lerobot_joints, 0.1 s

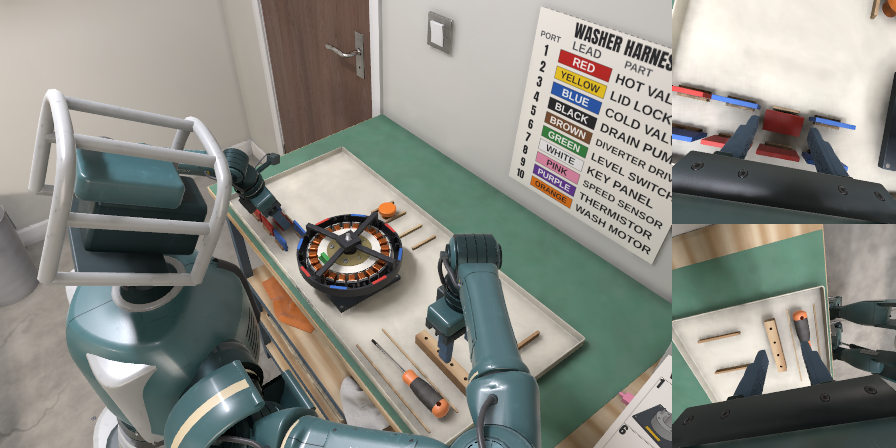R joints 128 53 -117 112 -68 86 -37, 407 -233 156, 0 1 -100, -100 -1 0, 46. L joints 101 93 -108 133 -111 69 44, 375 364 36, 38 0 -92, 0 -100 0, 68. Torso joints 337. Base. Camera 19 -561 878, 36 65 -67, 83 -55 -7
{"right_j1.pos": 127.8, "right_j2.pos": 52.8, "right_j3.pos": -116.6, "right_j4.pos": 112.4, "right_j5.pos": -67.5, "right_j6.pos": 86.0, "right_j7.pos": -37.1, "right_grip.pos": 42, "left_j1.pos": 101.4, "left_j2.pos": 93.2, "left_j3.pos": -108.3, "left_j4.pos": 132.9, "left_j5.pos": -110.7, "left_j6.pos": 68.6, "left_j7.pos": 43.6, "left_grip.pos": 61, "t1.pos": 336.6, "forward.pos": 0.0, "left.pos": 0.0, "turn_left.pos": 0.0}

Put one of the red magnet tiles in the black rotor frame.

{"right_j1.pos": 127.8, "right_j2.pos": 52.8, "right_j3.pos": -116.6, "right_j4.pos": 112.4, "right_j5.pos": -67.5, "right_j6.pos": 86.0, "right_j7.pos": -37.2, "right_grip.pos": 42, "left_j1.pos": 99.2, "left_j2.pos": 93.0, "left_j3.pos": -109.8, "left_j4.pos": 132.5, "left_j5.pos": -113.5, "left_j6.pos": 65.8, "left_j7.pos": 44.5, "left_grip.pos": 61, "t1.pos": 336.7, "forward.pos": 0.1, "left.pos": -0.1, "turn_left.pos": 0.0}
